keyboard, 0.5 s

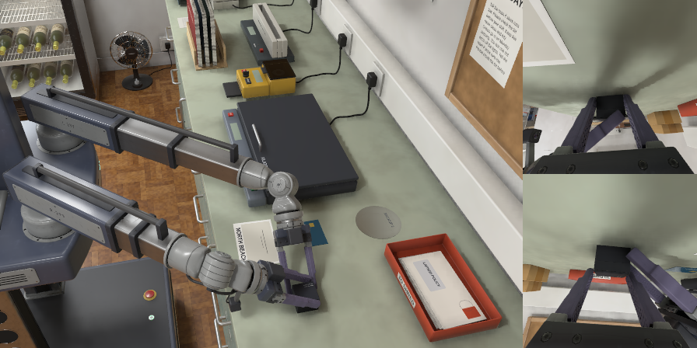R 109 944 686, 82 54 19, -23 0 97, 58. L 93 970 717, 17 65 -74, 98 0 22, 48. Camera 986, 0 66 75, 100 0 0

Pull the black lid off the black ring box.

R> x18 L> x10
